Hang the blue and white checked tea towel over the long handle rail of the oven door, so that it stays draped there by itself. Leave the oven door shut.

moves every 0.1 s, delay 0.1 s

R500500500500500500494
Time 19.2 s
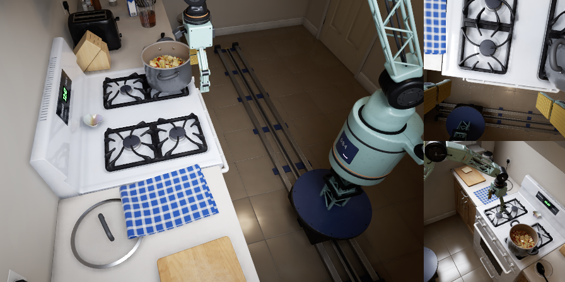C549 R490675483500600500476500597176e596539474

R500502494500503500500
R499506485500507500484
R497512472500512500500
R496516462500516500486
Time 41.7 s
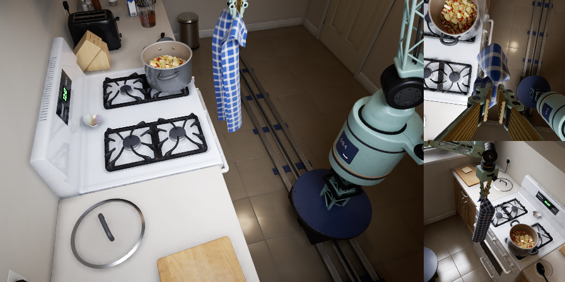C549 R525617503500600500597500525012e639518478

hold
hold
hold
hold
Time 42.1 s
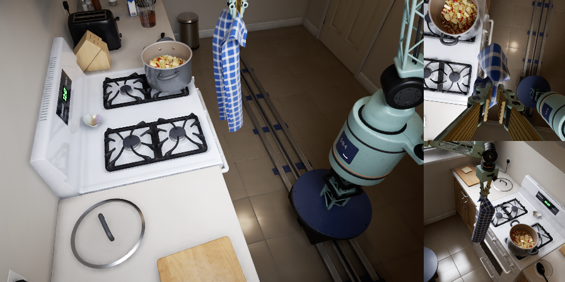C549 R525617503500600500597500525012e639518478

R492505497
R482510495
R471516493
R466517492
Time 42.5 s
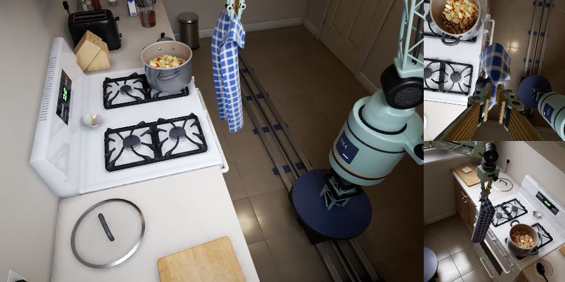C549 R521619502500600500597500525012e636519478

R464517490
R464514490
R466511491
R466509491
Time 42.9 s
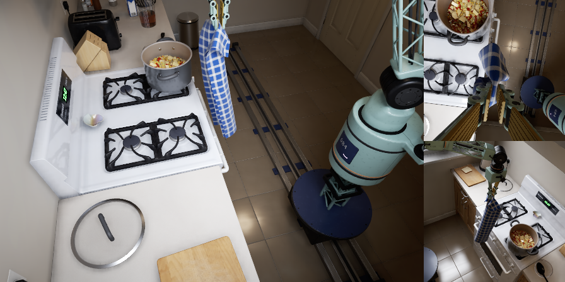C549 R507626498502600500597498525012e621525478

R467507492
R469506492
R474505493
R479503494
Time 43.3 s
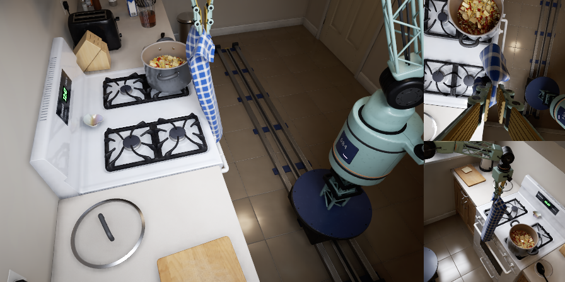C549 R493629495502600500597498525012e608531478

R488502497
hold
hold
R500499500
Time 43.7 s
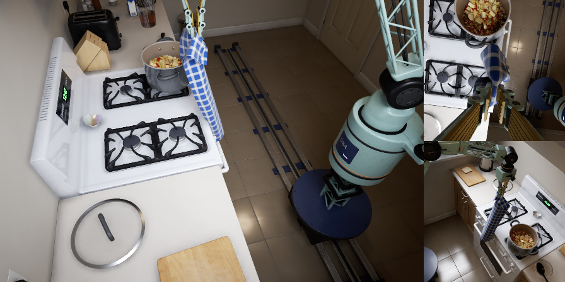C549 R487630493501600500597499525012e603534478

hold
hold
hold
hold
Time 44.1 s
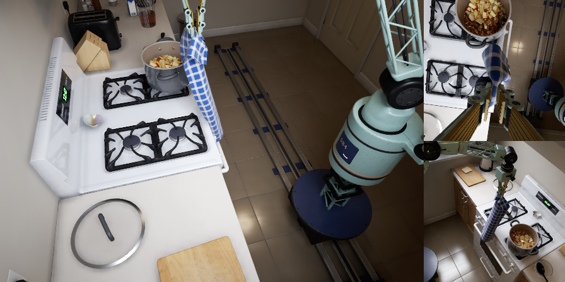C549 R487630493500600500597500525012e604534478

hold
hold
hold
hold
hold
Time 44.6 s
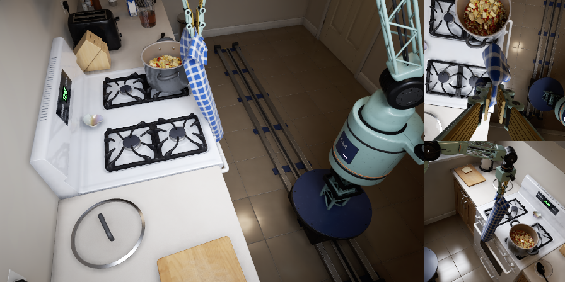C549 R487630493500600500597500525012e604534478

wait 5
R492501498
R483502496
R475505494
R473505493
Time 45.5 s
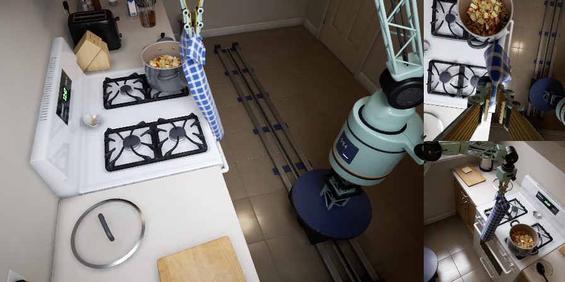C549 R484630493500600500597500525012e601536478

R472505493
R472504493
R473505493
R474504493
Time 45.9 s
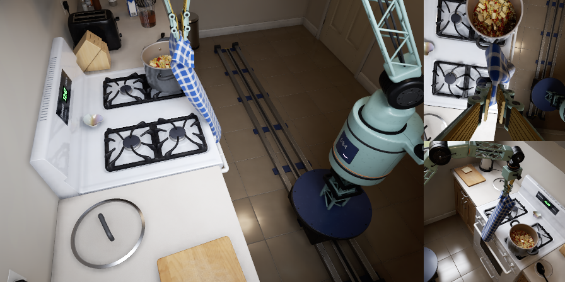C549 R473632490501600500597499525012e589544477

R476504494
R481503495
R489502497
hold
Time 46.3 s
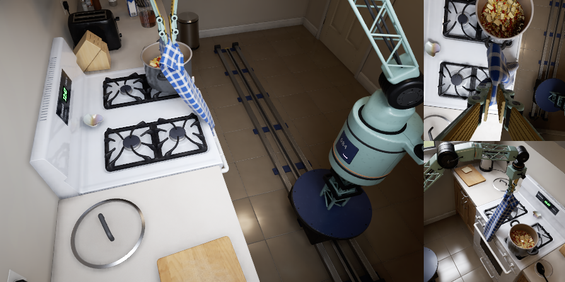C549 R463634487501600500597499525012e580552476

hold
hold
hold
hold
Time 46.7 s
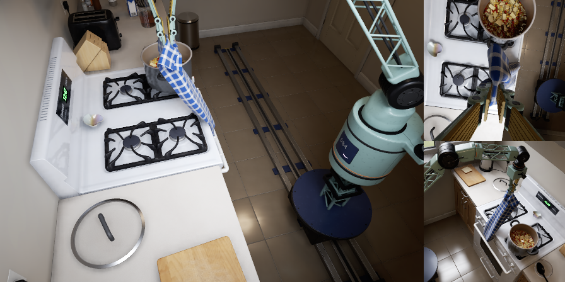C549 R462634487500600500597500525012e580552476

hold
hold
hold
hold
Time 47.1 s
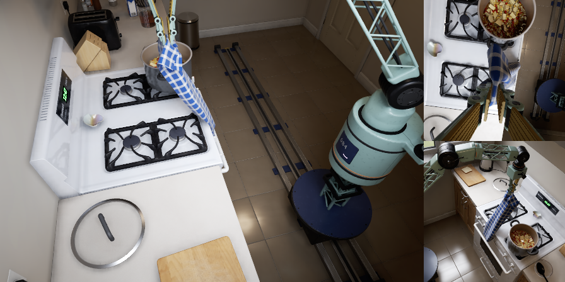C549 R462634487500600500597500525012e579552476

hold
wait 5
R503499492
R506499483
R508498476
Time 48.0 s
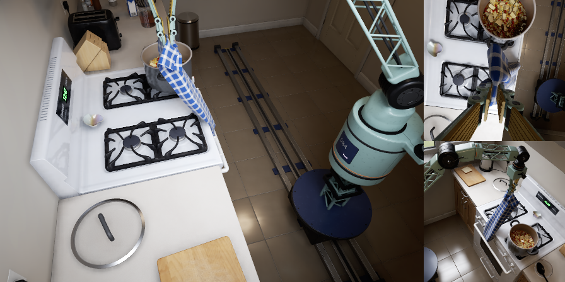C549 R462634486500600500597500525012e580551476

R508499473
R509499473
R509499474
R507498477
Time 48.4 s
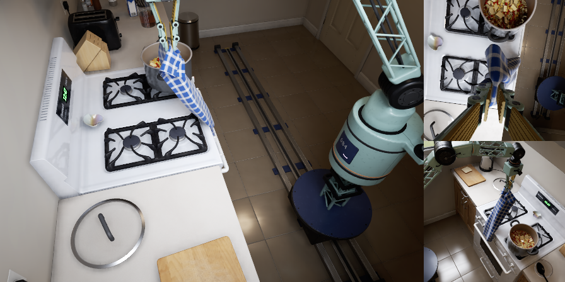C549 R466634475500600501597500525012e584548470

R505499482
R503500490
hold
hold
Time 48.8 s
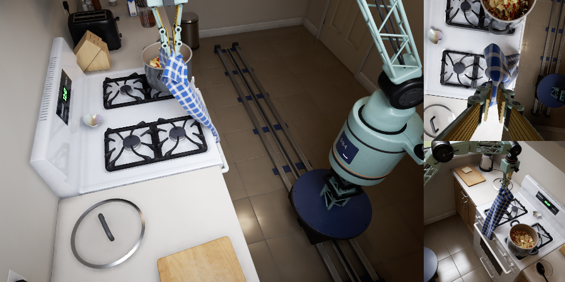C549 R468634468500600501597500525012e586546467

hold
hold
hold
hold
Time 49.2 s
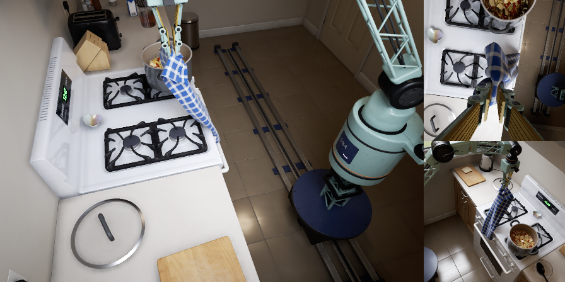C549 R468633468500600500597500525012e586546467

hold
hold
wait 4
R497500508
R494501517
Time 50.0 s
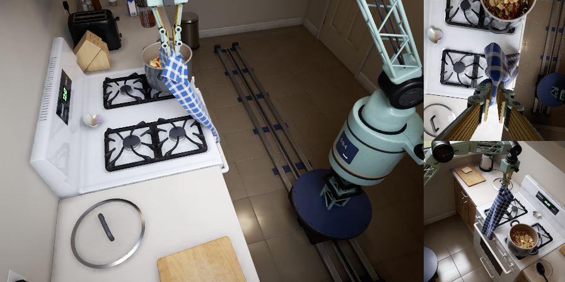C549 R468633468500600500597500525012e586546467

R492502523
R492502524
R492501522
R493501519
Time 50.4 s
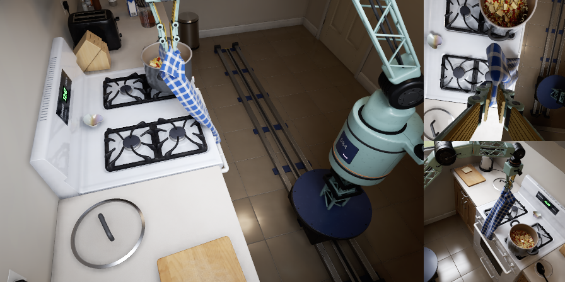C549 R465634477500600500597500525012e583549471

R496501511
hold
hold
hold
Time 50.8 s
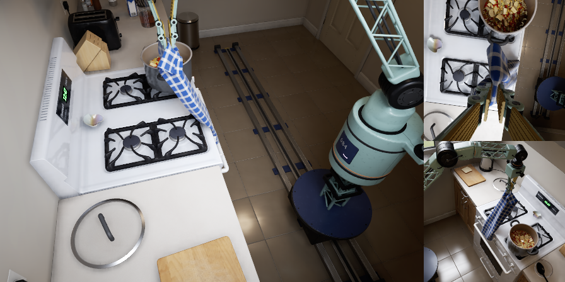C549 R463634481500600500597500525012e581550474

hold
hold
hold
hold
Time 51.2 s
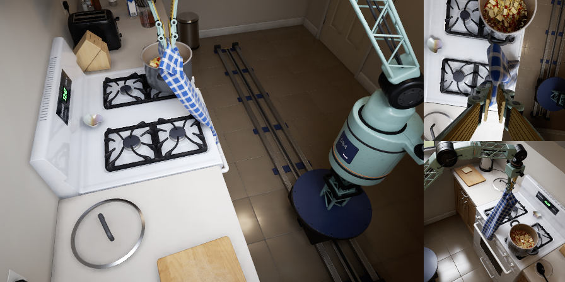C549 R463634481500600500597500525012e581550473

hold
hold
hold
hold
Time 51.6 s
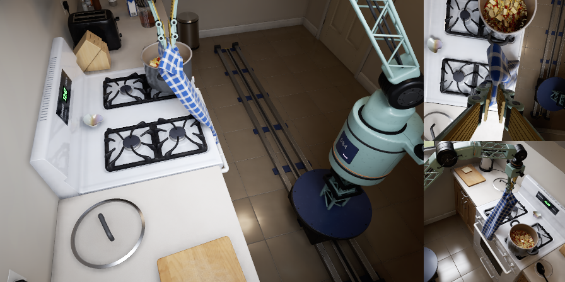C549 R463634481500600500597500525012e581550473

hold
hold
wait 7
R501506503
R501513505
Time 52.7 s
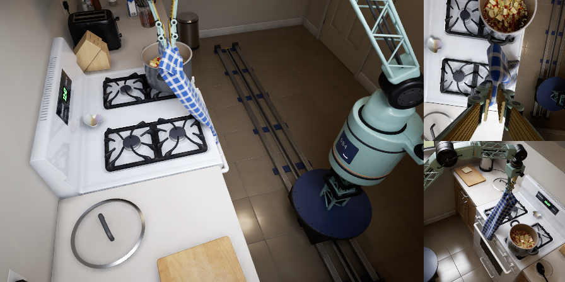C549 R463634481500600500597500525012e581550473

R502516506
R502516506
R503517505
R504520505
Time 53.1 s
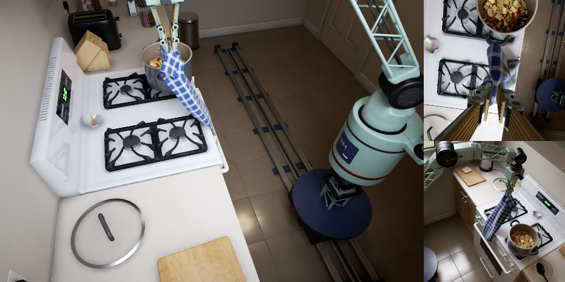C549 R464640483500600500597500525012e581550475

R506522504
R507524504
R508525504
R508526504
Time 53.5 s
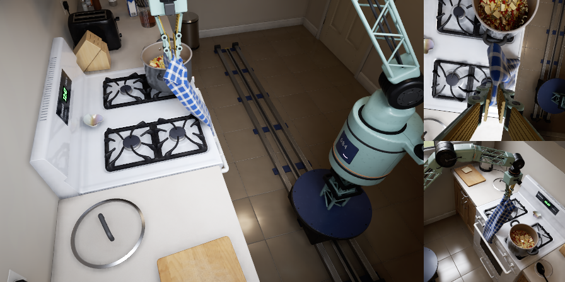C549 R466650485500600500597500525012e583549476

R507523504
R506519503
R504511502
hold
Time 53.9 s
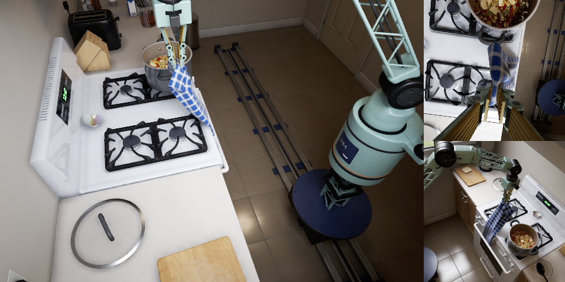C549 R469660487500600500597500525012e584548476

hold
hold
hold
hold
